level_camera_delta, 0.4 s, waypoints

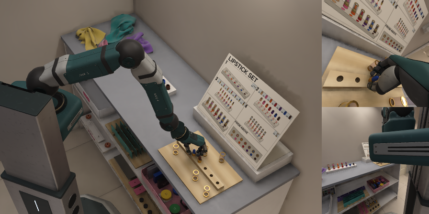R 162 1358 1074, 0 100 0, 100 0 -1, 19, tips 15 30 124, 24 64 125, 6 64 125. Base. Camera 1401, 1 71 70, 100 -1 0

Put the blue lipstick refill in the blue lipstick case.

R500500500500500500491t500504500i500494500m500496500 B500500500
